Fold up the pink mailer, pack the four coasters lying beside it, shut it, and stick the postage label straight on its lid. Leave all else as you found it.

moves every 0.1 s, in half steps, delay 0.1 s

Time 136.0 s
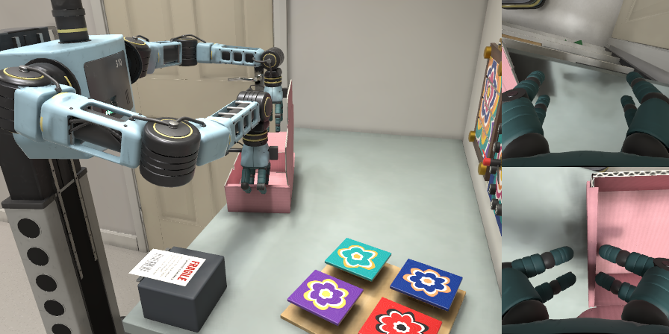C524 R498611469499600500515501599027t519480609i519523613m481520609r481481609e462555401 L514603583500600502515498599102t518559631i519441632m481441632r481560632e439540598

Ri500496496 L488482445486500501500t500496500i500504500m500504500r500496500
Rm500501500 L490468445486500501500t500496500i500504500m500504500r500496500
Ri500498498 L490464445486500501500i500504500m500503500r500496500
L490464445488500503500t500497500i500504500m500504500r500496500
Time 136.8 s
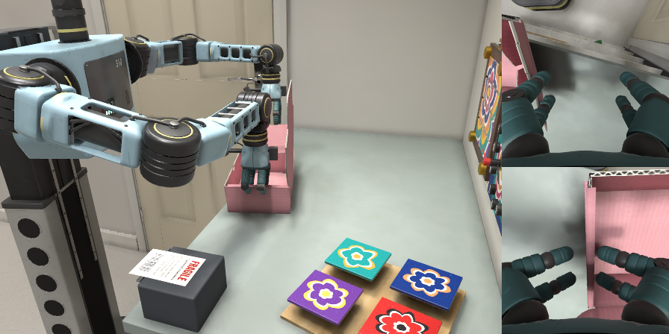C524 R497611469499600499515501599024t519480609i519520609m481520609r481481609e462555401 L511597565498599488514512598084t518550631i519450632m481450632r481551632e440539598

L488496439472500504500t500487499i500518498m500518498r500482498
L488502439470500504500t500503499i500494499m500494499r500505499
L488508439468500504500i500489499m500488499
L488512439468500504500t500504500i500491500m500491500r500508500
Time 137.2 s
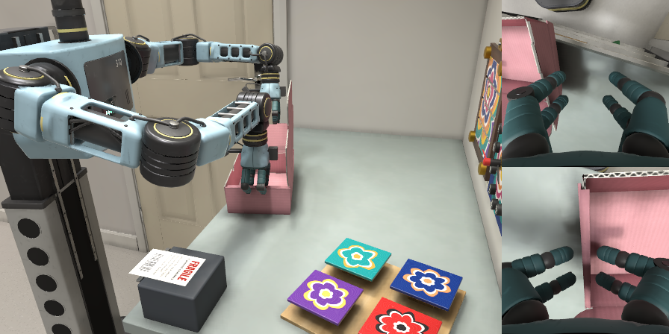C524 R497611469499600499515501599024t519480609i519520609m481520609r481481609e462555402 L509596555496596473514527595054t518538631i519467632m481468631r481533632e440540597

L488514439470500504500t500496499i500504499m500503499r500497499
L488514441476500504500t500491499i500513499m500512499r500488499
L490512443484500503500t500488499i500519498m500519498r500481498
L490512445490500501500t500493499i500512498m500512498r500488498
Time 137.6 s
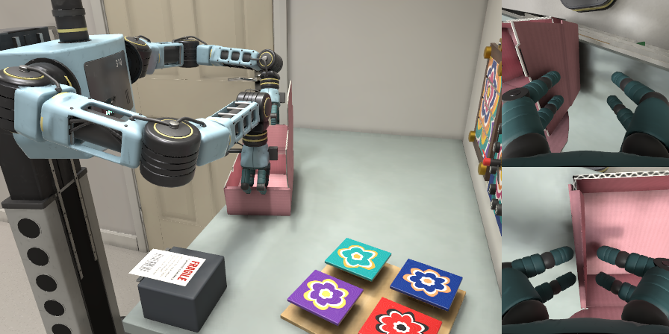C524 R497611469499600499515501599024t519480609i519520609m481520609r481481609e462555402 L508598544494590457513543589059t518539630i519463631m481463631r481537631e441541597

L490512447t500494498i500509497m500509497r500491497
L490514449500500500500t500499499i500501499m500501499r500499499
L490518449506500498500t500498498i500502498m500502498r500498498
L491524451518500497500i500502498r500498498e529506484
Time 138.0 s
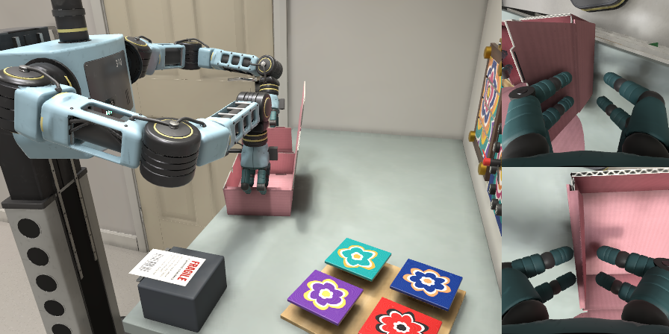C524 R497611469499600499515501599024t519480609i519520609m481520609r481481609e462555402 L507600536493588453513547587037t518530629i519476629m481477628r481524629e443543596

L491530453530500496500m500501498
Rt500501500 L493528461530500494500t500499499i500500499r500498498
L494522476522500496500t500499498i500498499m500497499r500499498
L497512488i500497500r500500498
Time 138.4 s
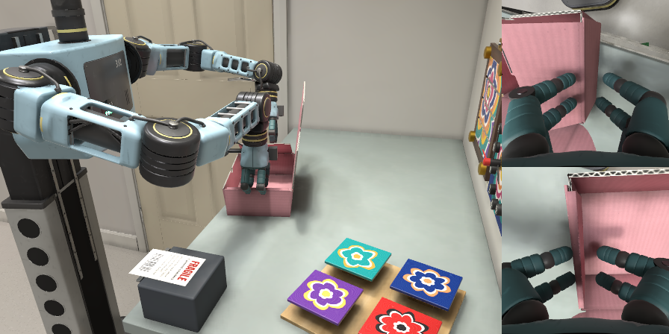C524 R497611469500600499515501599024t519480609i519520609m481520609r481480610e462555401 L506604529495594465513535593031t518529627i519481625m481481625r481522627e448544593

Rt500501500 Lt500500498i500496500
Rr500501499 Lt500500498i500496500m500498499r500501498
Li500496500m500498499r500500498
Rt500502500 Li500497500m500498499r500500498
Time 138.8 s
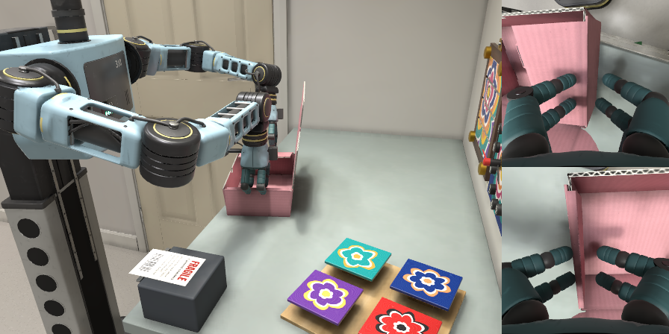C524 R497611469499600499515501599024t519480609i519520609m481520609r481480610e462555401 L505606528496595469514531594030t518528625i519481623m481480624r481522625e449544592

Lt500500498i500497499m500498499r500500498
hold
Lt500500498m500498499r500501498
Li500496499m500497499
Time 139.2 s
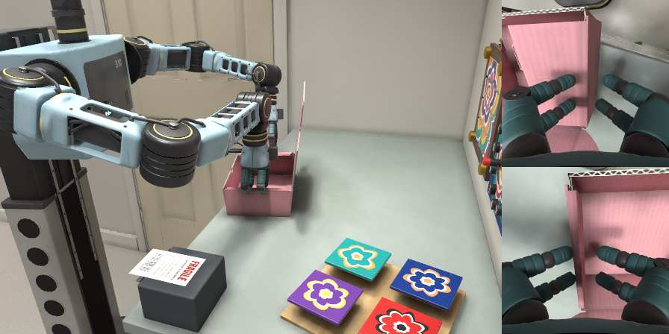C524 R497611469499600499515501599024t519480610i519520609m481520609r481480609e462555401 L505606527496595469514531594030t518528623i519481621m481480621r481521622e449544592

Lt500501499i500495500m500496500r500503499
Rt500501499 Lt500502499i500494500m500496500r500503499
Lt500511499i500482501m500482501r500516500
R498504498t500502499i500499500m500499500r500501499 Lt500510499i500478500m500478500r500515500
